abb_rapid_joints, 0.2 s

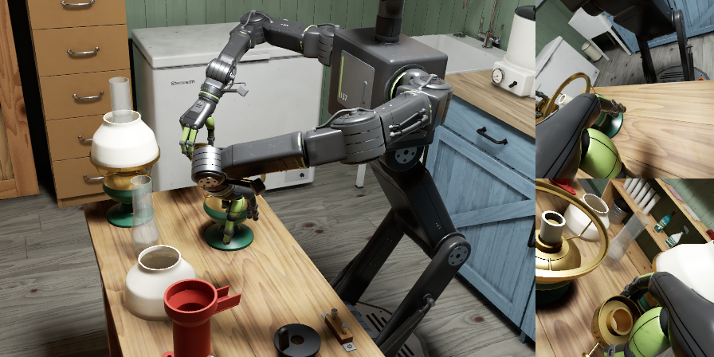R joints 88 69 -102 121 -115 45 -149, 447 -227 192, -1 2 -100, 86 50 0, 66, tips 16 5 125, 24 86 125, 7 86 125, -10 43 56, -22 41 51. L joints 96 34 -113 67 -42 88 65, 481 197 198, 0 0 -100, 76 65 0, 96, tips 15 12 123, 24 -104 125, 7 -106 126, -10 -40 66, -21 -39 60. Torso joints 457. Base. Camera 879 1259 939, -35 -81 -48, -92 38 4
T_ROB_R: MoveAbsJ [88.4,69.3,-101.8,120.6,-114.8,44.8,-149.2], vmax, fine, tool0;
T_ROB_R: g_MoveTo 66.0;
T_ROB_R: Set_thumb [15.8,5.1,124.9];
T_ROB_R: Set_index [23.9,86.0,125.4];
T_ROB_R: Set_middle [6.5,86.2,125.1];
T_ROB_R: Set_ring [-10.1,43.1,55.9];
T_ROB_R: Set_little [-21.8,41.5,51.3];
T_ROB_L: MoveAbsJ [95.6,33.7,-113.4,66.7,-42.4,87.7,65.0], vmax, fine, tool0;
T_ROB_L: g_MoveTo 96.0;
T_ROB_L: Set_thumb [14.8,11.8,123.0];
T_ROB_L: Set_index [23.9,-104.0,124.9];
T_ROB_L: Set_middle [6.6,-105.9,125.7];
T_ROB_L: Set_ring [-9.8,-39.8,66.2];
T_ROB_L: Set_little [-21.2,-38.9,59.6];
Set_torso [457.1];
Set_base [0.0,0.0,0.0];

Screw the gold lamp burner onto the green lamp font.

T_ROB_R: MoveAbsJ [95.0,70.1,-97.6,122.0,-103.0,51.6,-157.2], vmax, fine, tool0;
T_ROB_R: g_MoveTo 51.1;
T_ROB_R: Set_thumb [18.0,46.9,116.9];
T_ROB_R: Set_index [21.8,64.2,122.5];
T_ROB_R: Set_middle [6.2,65.5,120.3];
T_ROB_R: Set_ring [-10.2,43.3,55.7];
T_ROB_R: Set_little [-21.1,40.6,52.1];
T_ROB_L: MoveAbsJ [95.6,33.6,-113.4,66.6,-42.4,87.7,65.0], vmax, fine, tool0;
T_ROB_L: Set_thumb [14.8,12.1,123.6];
T_ROB_L: Set_index [24.0,-105.9,124.7];
T_ROB_L: Set_middle [6.5,-106.0,125.7];
T_ROB_L: Set_ring [-9.8,-39.9,66.3];
T_ROB_L: Set_little [-21.0,-38.9,60.1];
